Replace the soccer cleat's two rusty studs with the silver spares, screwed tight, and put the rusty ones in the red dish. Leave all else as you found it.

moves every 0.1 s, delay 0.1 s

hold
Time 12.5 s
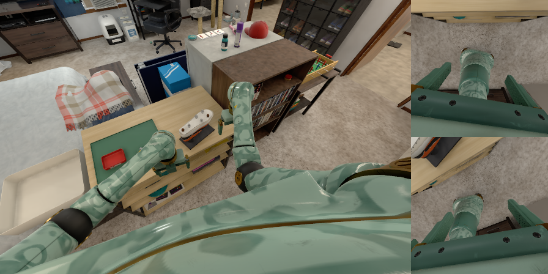C556 R533644355500600499595500530110e534605285 L467656310500600500595500531110e421603254

Re506502501
Re514504502
Re519504502
hold
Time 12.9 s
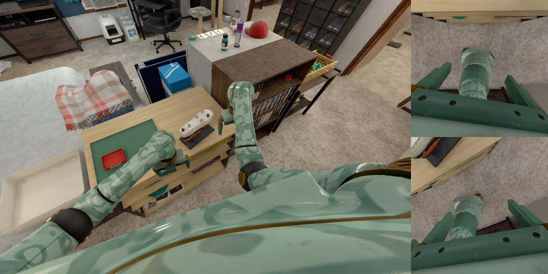C556 R533644355500600500595500530110e537606285 L467656310500600500595500531110e421603254

hold
hold
hold
B501499500
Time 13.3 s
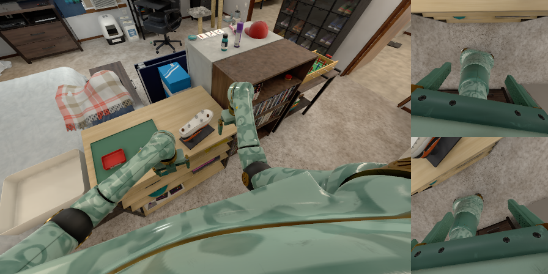C556 R533644355500600499595500530110e540607285 L467656310500600500595500531110e421603254

B503498499
B507496498
B510494497
R500500501 L500500501 B513492497
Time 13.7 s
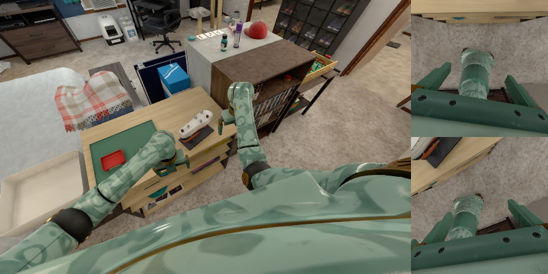C556 R533644355500600500595500530110e540607285 L467656310500600500595500531110e421603254

B517490496
B520488495
B522486494
B524485493
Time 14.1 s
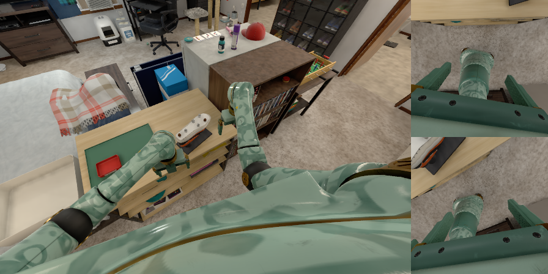C556 R533644355500600500595500530110e539607284 L467656310500600500595500531110e421603253

B527483493
B528482493
B529482492
B530482492
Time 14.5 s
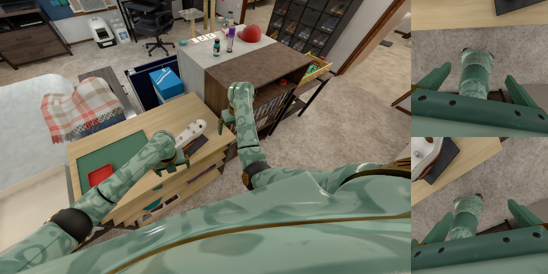C556 R533644355500600499595500530110e540607285 L467656310500600500595500531110e421603254

B531481492
B531480492
B531480492
B530481492
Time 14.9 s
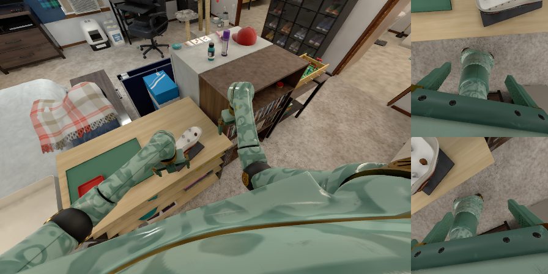C556 R533644355500600499595500530110e539607284 L467656310500600500595500531110e421603252

B529482492
B527483493
B526484493
B524486494
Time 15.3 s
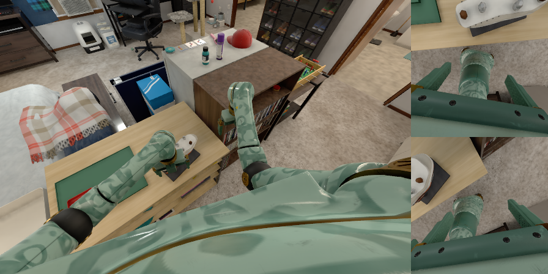C556 R533644355500600499595500530110e539607284 L467656310500600500595500531110e421603252

B521487495
B518489495
B515491496
B512493497
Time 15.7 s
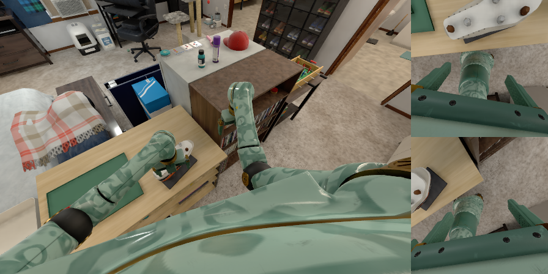C556 R533644355500600499595500530110e539607284 L467656310500600500595500531110e421603252

B509494498
hold
hold
hold
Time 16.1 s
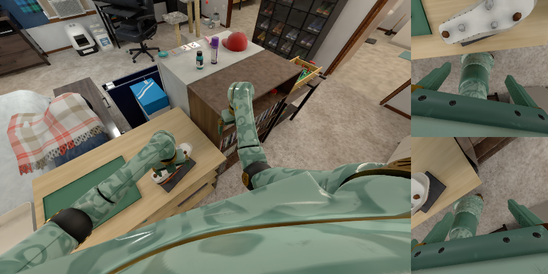C556 R533644354500600499595500530110e540607285 L467656309500600500595500531110e421603253

hold
hold
hold
hold
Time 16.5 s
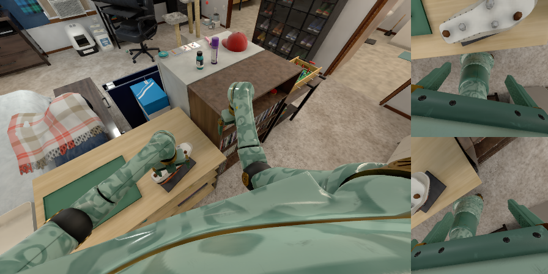C556 R533644355500600499595500530110e540607285 L467656310500600500595500531110e421603254

hold
hold
Le497497503
Le487488512
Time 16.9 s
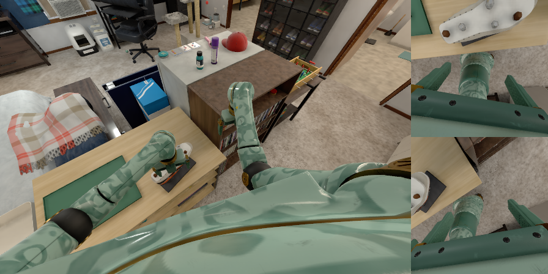C556 R533644355500600499595500530110e540607286 L467656310500600500595500531110e421603254

Le479478520
Le477473524
Le480470525
Le483469526
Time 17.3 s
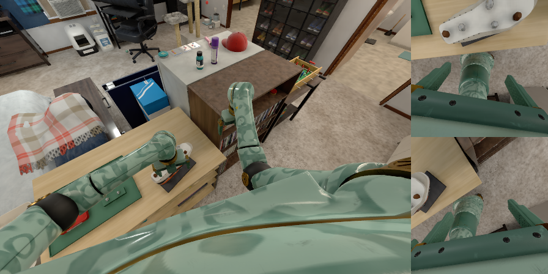C556 R533644355500600499595500530110e540607285 L467656310500600500595500531110e414595261

Le487467525
Le491466525
Le495465524
L500500499e499465524
